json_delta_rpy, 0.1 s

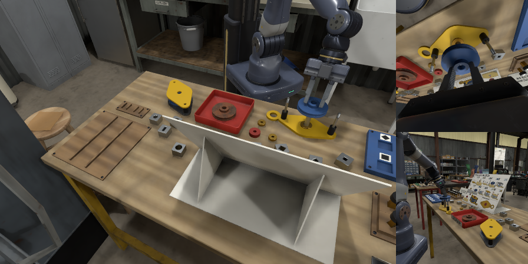R 470 -96 115, 24 -34 -91, 81 58 0, 35. Camera 916 -630 607, -67 22 -70, 36 93 -6

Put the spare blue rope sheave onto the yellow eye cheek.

{"arm": {"position": {"x": -0.2, "y": -0.2, "z": -10.9}, "grip": 0.00}}
